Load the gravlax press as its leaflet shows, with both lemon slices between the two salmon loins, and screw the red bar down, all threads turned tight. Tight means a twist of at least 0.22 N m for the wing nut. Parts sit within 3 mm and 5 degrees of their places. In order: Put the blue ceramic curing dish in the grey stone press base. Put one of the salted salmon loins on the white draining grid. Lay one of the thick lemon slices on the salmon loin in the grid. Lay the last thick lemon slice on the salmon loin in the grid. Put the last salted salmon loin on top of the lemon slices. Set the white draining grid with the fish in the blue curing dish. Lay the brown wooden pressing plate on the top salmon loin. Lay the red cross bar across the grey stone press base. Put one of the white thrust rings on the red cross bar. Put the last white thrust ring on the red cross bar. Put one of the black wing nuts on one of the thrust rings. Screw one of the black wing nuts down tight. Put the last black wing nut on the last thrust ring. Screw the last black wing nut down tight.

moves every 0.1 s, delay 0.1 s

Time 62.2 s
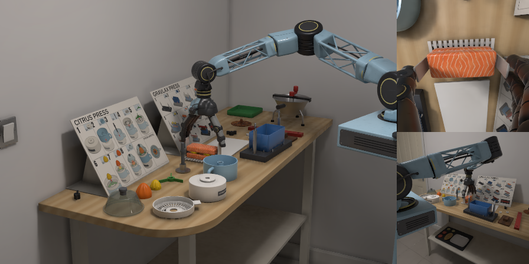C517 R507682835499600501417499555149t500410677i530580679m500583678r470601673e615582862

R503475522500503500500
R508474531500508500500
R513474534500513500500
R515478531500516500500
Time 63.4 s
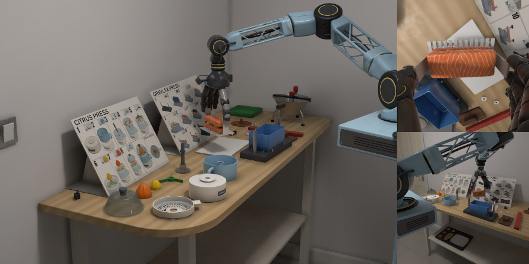C517 R523659863500600501465499594149t500411677i530580679m500583678r470595675e635566867

R522489512499518500500
R523489511499518500500
R523490509500518499500
R524490507500518499500
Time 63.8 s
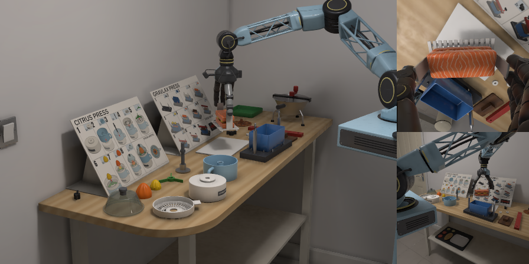C517 R533655868500600500492500600149t500411677i530580679m500583678r470595675e644560868

R525491506500518500500
R526492504500518500500
R527493502499518499500t500525507i500478504m500476504r500499501
R526494501499518499500
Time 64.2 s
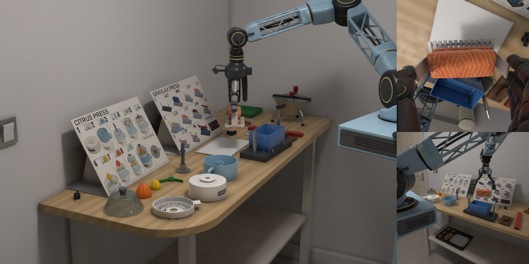C517 R544652870500600501519499598149t500411677i530580679m500583678r470595675e653553867

R526495499500518500500
R529496497500518500500
R532497494499518499500
R537499491499517499500
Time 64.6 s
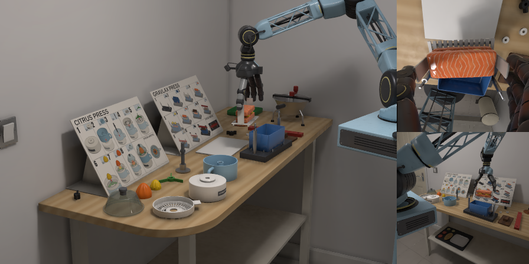C517 R554651870500600500542500591149t500410677i530580679m500583678r470595676e663545864

R542501487500515500500
R541503483500509500500
R535504483500504499500
R524505488
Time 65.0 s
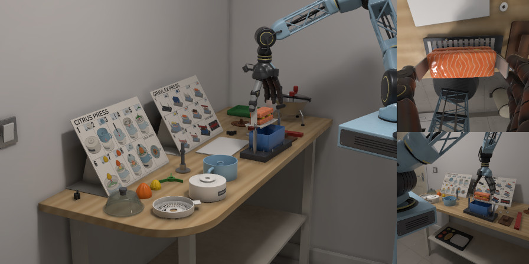C517 R573652863500600500561500579149t500410677i530580679m500583678r470595676e676536859

R516504491
R509502495
hold
hold
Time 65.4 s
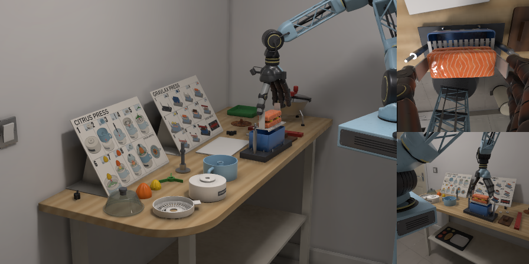C517 R579654860501600500561499579149t500410677i530580679m500583678r470595676e681533857

hold
R496501502
R493504504
R493505503500501500500
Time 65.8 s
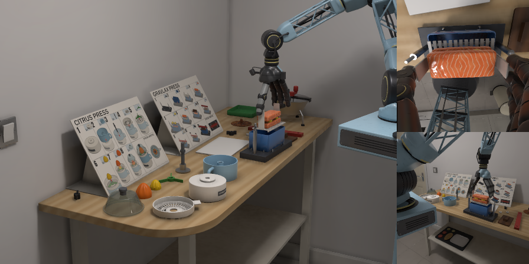C517 R578654860501600500561500579149t500410677i530580679m500583678r470595676e681534857

R497505502
R499504500
R500505500500500501500
R500505500
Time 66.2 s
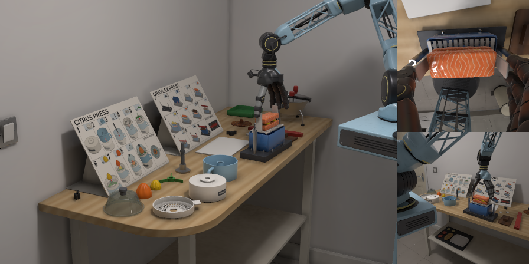C517 R576657861501600500562500579149t500410677i530580679m500583678r470595676e678536859

R501504500
hold
hold
R500499500
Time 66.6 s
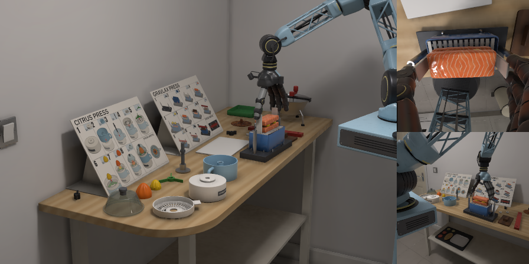C517 R576659861500600500562500579149t500410677i530580679m500583678r470595676e678537860

hold
hold
R501503500t500524507
R501508500
R500513500
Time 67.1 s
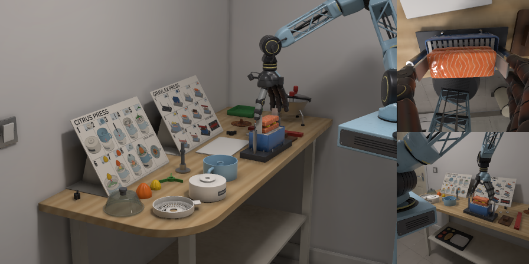C517 R576660861500600500562500579149t500410677i530579679m500582678r470595676e678537860

R500516500
R500518500
R501519500
R500516500
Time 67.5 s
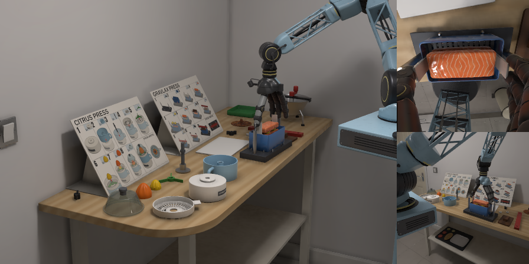C517 R576667861500600500562500579149t500410677i530579679m500582678r470595676e676540862

R500513499
R501509499
R500506500
R500502500
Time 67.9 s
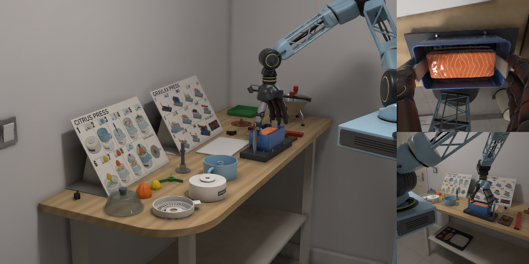C517 R576674861500600500562500579149t500410677i530579679m500582678r470595676e674544864

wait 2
R500500500
hold
R500499500
R501497500
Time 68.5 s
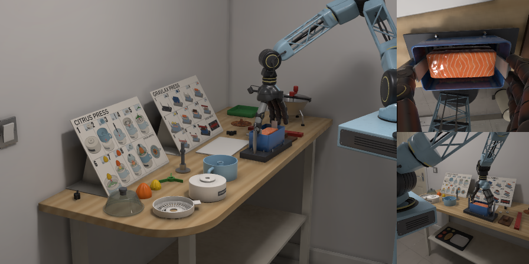C517 R576674861500600500562500579149t500410677i530579679m500582678r470595676e673544864

hold
R502499499
R501500499
R500501499
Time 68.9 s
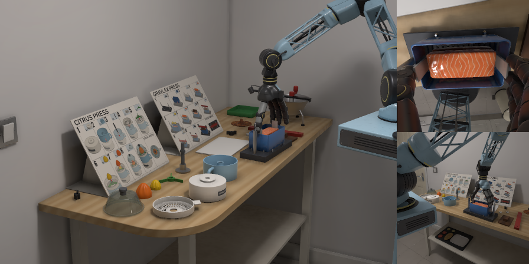C517 R577674861500600500562500579149t500410677i530579679m500582678r470595676e674543864

hold
hold
hold
R500501500t500518506i500484503m500482504
Rt500506502i500495501m500494501
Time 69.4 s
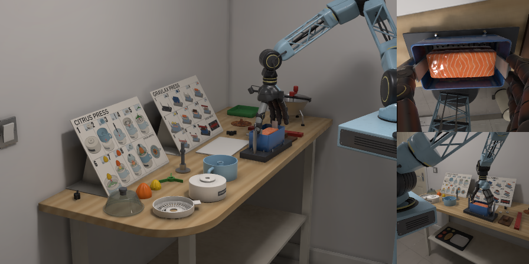C517 R577674861500600500562499579149t500410677i530579679m500582678r470595676e674543864

Rt500499500i500501500m500501500
hold
Ri500500501m500501501
Ri500500501
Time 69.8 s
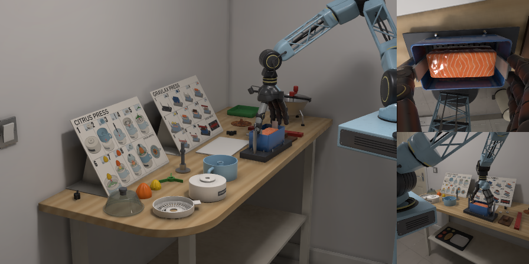C517 R577675861500600500562500579152t500407676i530581678m500584678r470595676e674543864

Rt500502501i500503501m500502501
Ri500503500m500502500
Rt500502501
Rt500502501
R501498500t500502501i500499500
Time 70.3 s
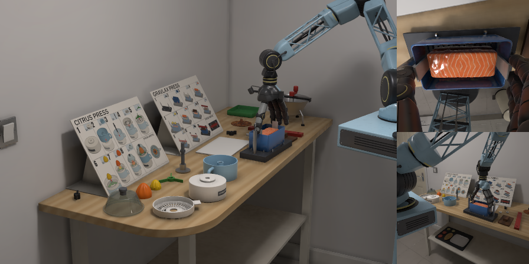C517 R577675861500600500562500579152t500408676i530584679m500587678r470595676e674544864

R501491500
R500483500t500502501
R499474500
R500469500t500499500i500504500m500503500r500512494
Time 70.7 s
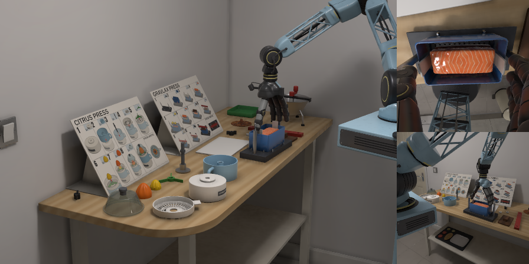C517 R577669861500600500562500579152t500410677i530583679m500587678r470595676e675542863

R501473502t500498499i500506499r500520489
R501482504i500506499r500522486
R500491503m500501500r500516489
Rr500512491
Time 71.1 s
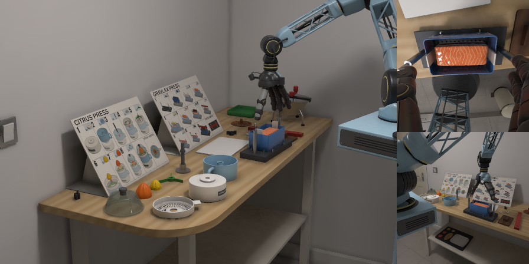C517 R577659862500600500562500579152t500408677i530589678m500590678r470614665e679537860

R500500500
Rr500504497
hold
Rr500496503
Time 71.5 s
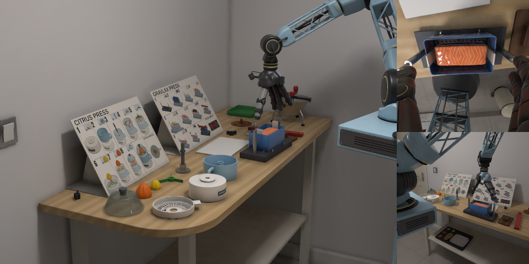C517 R577659862500600500562500579152t500408676i530590678m500591678r470624658e679537860

Rr500488509
Rr500477515
Rr500475514
Rr500483508
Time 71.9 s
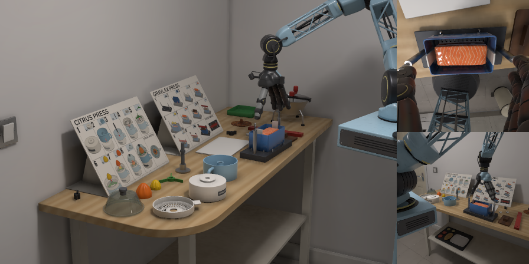C517 R577659862500600500562500579152t500408676i530590678m500591678r470608670e679537860

Rr500493502
Rr500501498
Rr500501498
R501499501t500501500i500498500m500498500r500504496
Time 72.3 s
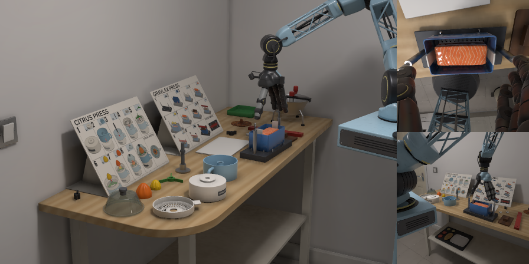C517 R577659862500600500562500579152t500408676i530590678m500591678r470585682e679537860

R502494508t500505500i500495500m500494500r500501496
R504489517502500501500t500508500i500492500m500492500r500497496
R507487528506499505500t500510500i500490500m500490500r500494497
R510488537509498507500t500510499i500490499m500490499r500493498
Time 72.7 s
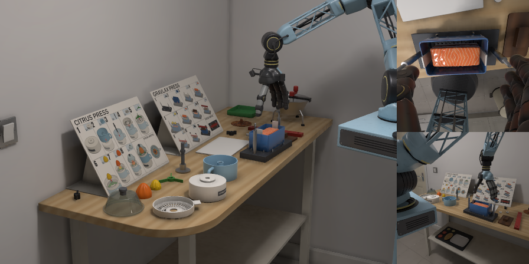C517 R578656868499600502562499579146t500414677i530583678m500583679r470582680e681536859

R512495543511498508500t500509499i500490500m500490500r500492499
R511504546511497507500t500507499i500490499m500490499r500491499
R510512545508497503500t500506500i500489500m500490500r500490500
R509517544504497499500t500506500i500489500m500489500r500490500
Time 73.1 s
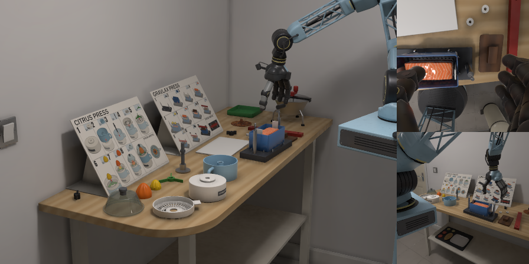C517 R583655886489598516559494581122t500424676i530570678m500570678r470571678e691534857

R508523543498497496500t500507500i500489500m500489500r500489500
R507526541494498493500t500508500i500489500m500488500r500489500
R506531535492498492500t500509500i500488500m500488500r500488500
R504534526492499493500t500509500i500488500m500488500r500488500
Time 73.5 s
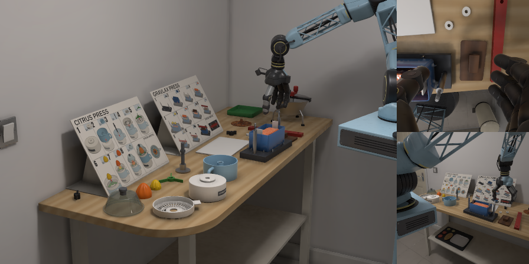C517 R587665904495599511555494583101t500432676i530557678m500557678r470558678e690545866

R502530516494500495500t500509500i500488500m500488500r500488500
R501522507497500497500t500510499i500488500m500488500r500489500
R500510502t500510499i500488500m500488500r500489500
R500503500t500510500i500489500m500489500r500488500
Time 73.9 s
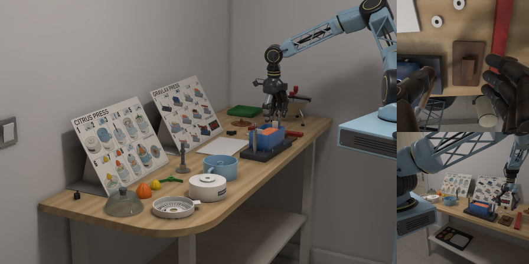C517 R588677910502600502554497584077t500442676i530543678m500543678r470545678e685559874

Rt500510500i500495500m500495500r500495500
Rt500511500i500496500m500496500r500495500
Rt500512500r500496500
Rt500512500i500498500m500498500
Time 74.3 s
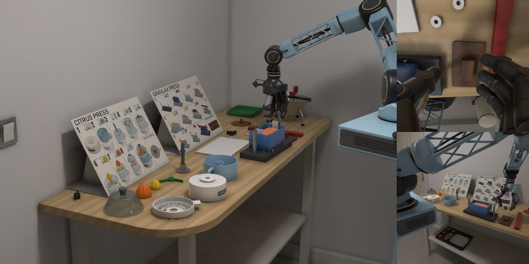C517 R588677910502600503554497584058t500454676i530535678m500535678r470536678e685559874

Rt500501500i500498500m500498500r500498500
Rt500504499i500496499m500496499r500496499
Rt500502500i500499500m500499500r500499500
R504505499t500505500
R511514499t500501500
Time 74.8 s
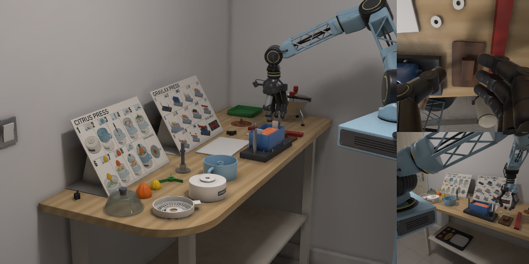C517 R588677910502600503554497584047t500461676i530532677m500532678r470532678e685559874

R518524499t500506499i500497500m500497500r500497500
R521532499500501500500t500502500i500501500m500501500r500501500
R517533500r500501500
R509529500
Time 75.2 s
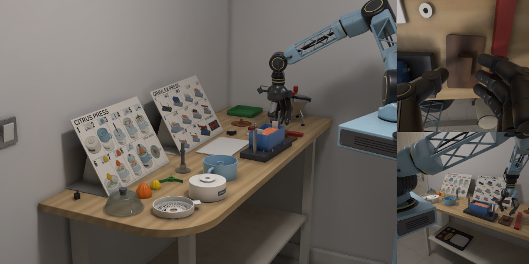C517 R594687910502600503554497584043t500465675i530531678m500531678r470531678e688562875

R502521500
R500515499
R499507500
R500502500
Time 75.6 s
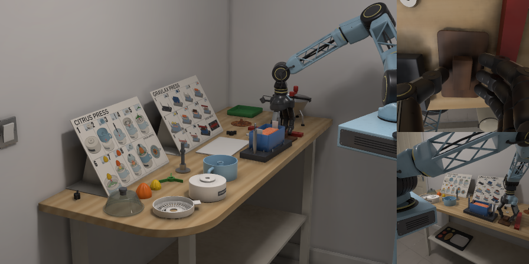C517 R596696910502600503555497584045t500465676i530533678m500533678r470533678e688567877

hold
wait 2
R500500500t500503500i500497500m500496500r500496500
Rt500504500i500495500m500495500r500495500
Rt500504500r500495500
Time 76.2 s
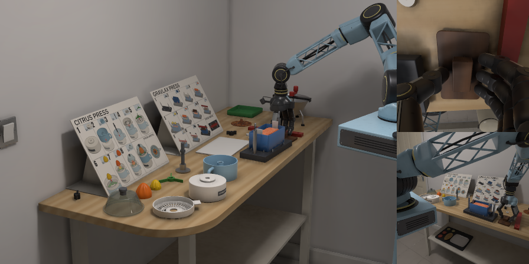C517 R596697910502600503555497584044t500465676i530533678m500533678r470532678e688567877

Rt500504500i500495500m500495500r500495500
Rt500504500i500496500m500495500r500495500
Rt500504500i500496500m500495500r500495500
Rt500504500i500496500m500495500r500495500
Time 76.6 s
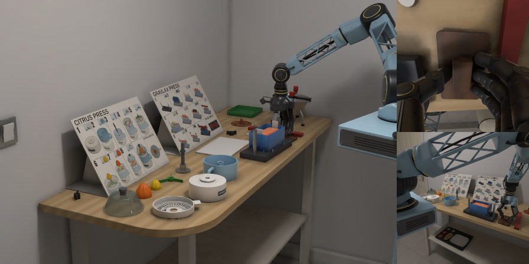C517 R596697910502600503555497584033t500470675i530527678m500526678r470526678e688567877

Rt500499500i500496500m500495500r500495500
Ri500496500m500501500r500500499
Ri500495500m500501500r500501500
Rt500501500i500501500m500499500r500499500
Rt500507498i500498499m500495499r500495499
Rt500512497i500496498m500493498r500492498
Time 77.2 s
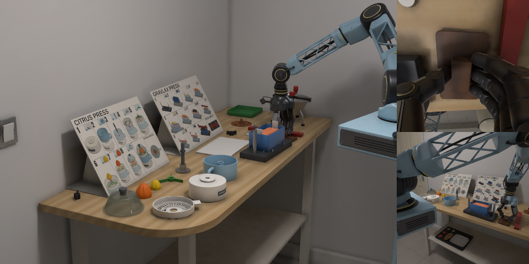C517 R596697910502600503555497584031t500469676i530522678m500524678r470524678e688567877

Rt500511497r500494498
hold
Rt500510497m500494498r500494498
Ri500495499
Rt500511497
hold
R499494500r500493498
R498486501t500512496i500494498
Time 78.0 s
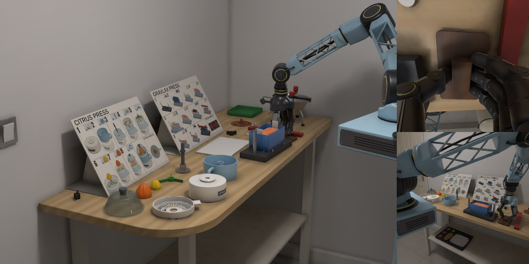C517 R596697910502600503555497584027t500471676i530522678m500522678r470522678e688567877

R491477506500503500500m500493498
R481470512500508500500
R473470514500514500500t500513496i500493498m500492498r500492498
R470475512500520500500t500514496
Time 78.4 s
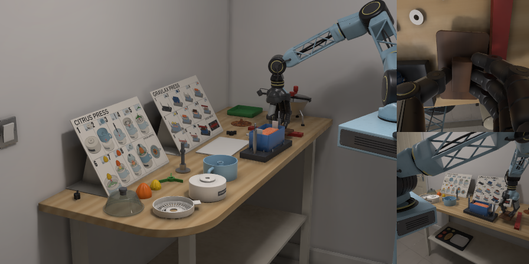C517 R591687913502600503561497579027t500471675i530522678m500522678r470522678e686564876

R472480509500524500500
R474484506500525500500
R475486503500526500500
R474487500500525500500
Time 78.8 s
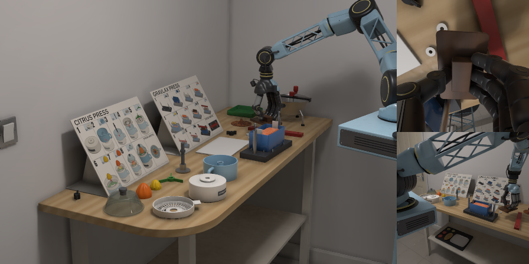C517 R579679917503600501585497552027t500472675i530522678m500522678r470522678e675562875

R475487496501525500500
R476487493501525499500
R478487488500525500500
R480488483500525500500
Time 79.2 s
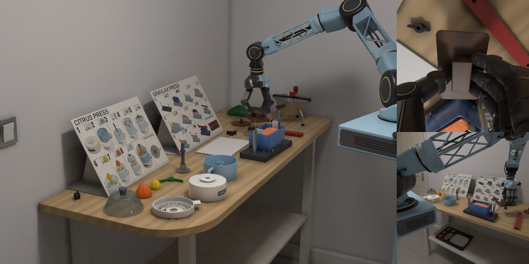C517 R569673915503600501599497516027t500472675i530522678m500522678r470522678e664559872

R486490479500525500500
R490490476500525500500
R495490473500525500500
R498489471500525500500
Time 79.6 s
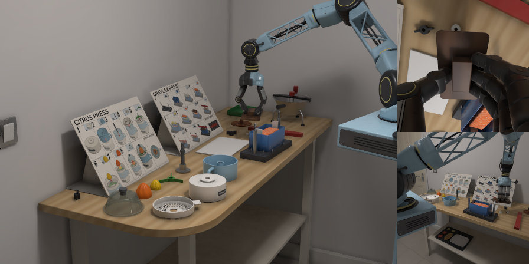C517 R563669905503600499598497478027t500472675i530522678m500522678r470522678e659553868

R502489465500523500500
R507487457499519500500
R509488459499513500500
R509490468
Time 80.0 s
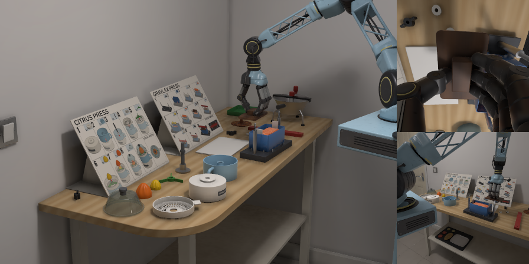C517 R564664889502600499586498449027t500472675i530522678m500522678r470522678e659541860

R506494482
R503497493
hold
hold
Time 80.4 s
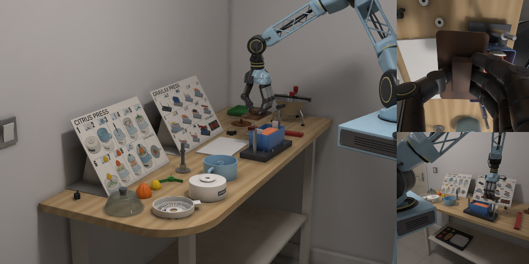C517 R566662882502600499585497447027t500472675i530522678m500522678r470522678e661535856

R500500499
R503500493
R507501486
R509501482
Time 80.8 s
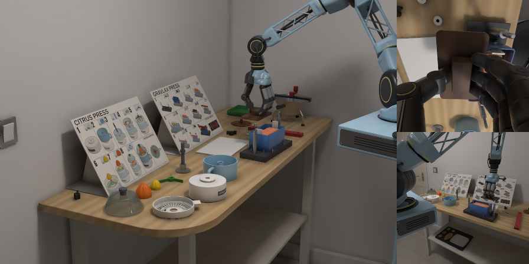C517 R567663880502600498585497447027t500472675i530522678m500522678r470522678e661535855

R510501481
R510502481
R510502480
R510501481
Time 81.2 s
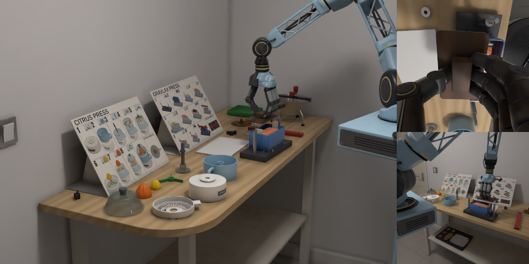C517 R571663873502600498585497447027t500472675i530522678m500522678r470522678e663530852

R510501481
R509502481
R508502482
R506504488
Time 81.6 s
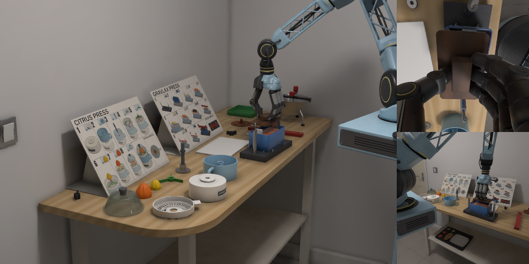C517 R575664864502600498585498447027t500472675i530522678m500522678r470522678e665526849

R503506495
R501508499
R500509500
R500513500
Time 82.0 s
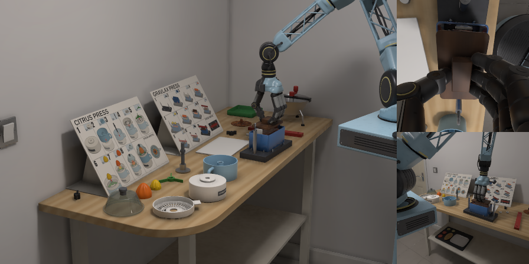C517 R576667861502600498585497447027t500472675i530522678m500522678r470522678e665526848

R500516500
R500513500
R500508500
hold
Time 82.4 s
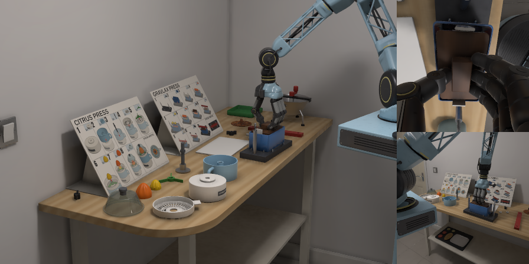C517 R576673861502600498585497448027t500472675i530522678m500522678r470522678e662529851

R500501500
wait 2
R500500500t500507498i500497499m500496499r500496499
Rt500501500i500499500m500499500r500499500
Rt500499500i500501500m500501500r500501500
hold
Rt500499500i500501500m500501500r500501500
Ri500501500m500501500r500501500
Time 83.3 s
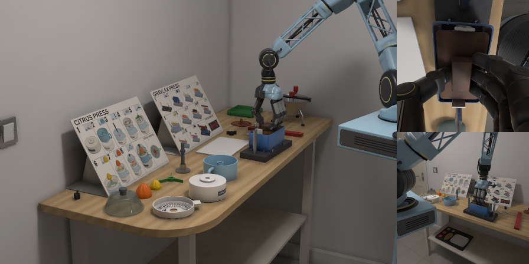C517 R576674861502600498585497447029t500470676i530523678m500523678r470523679e662530851

Rt500495500i500505500m500506500r500505500
Rt500492500i500508500m500509500r500509500
Rt500491500
Rt500493500i500505500
Rt500495500
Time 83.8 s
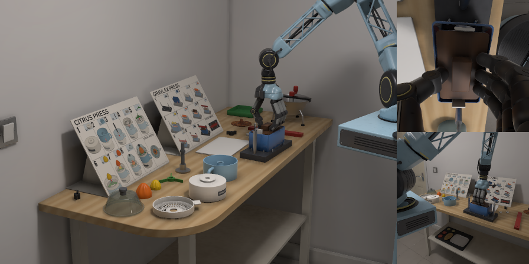C517 R576674861502600498585497447043t500464676i530530678m500531678r470530679e662530851

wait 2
Rt500499500
Rt500501500
hold
Rt500502500
R500495500t500503500i500501500m500501500r500501500
R500484499t500501500m500500499
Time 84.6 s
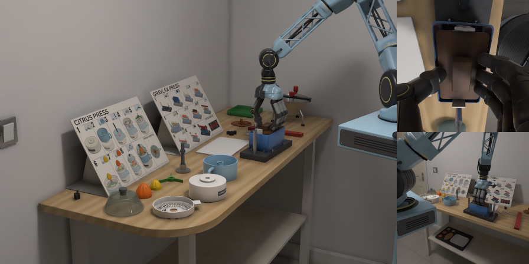C517 R576674861502600498585497447049t500460676i530532678m500532679r470532679e662530851

R504473505501501501500t500503500m500501499r500501499
R510467517503503502500t500503500i500501500m500501500
R516468527505509505500
R520475534508516508500
